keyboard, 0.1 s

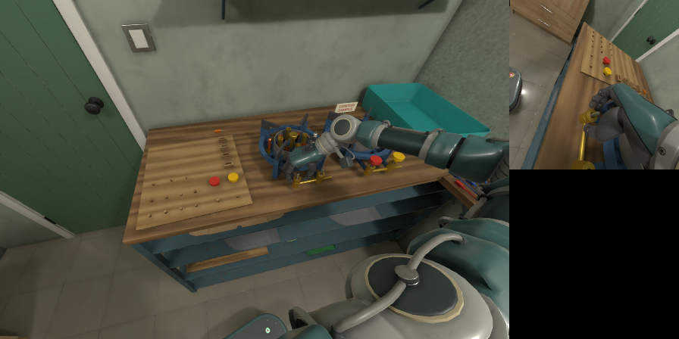R 147 511 418, 1 100 -1, -100 1 7, 35, tips 15 22 125, 23 72 125, 6 72 125, -10 40 66, -22 39 59. Base. Head -28 48. Camera 582, 0 75 67, 100 0 0

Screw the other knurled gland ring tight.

> a1 f1 q12
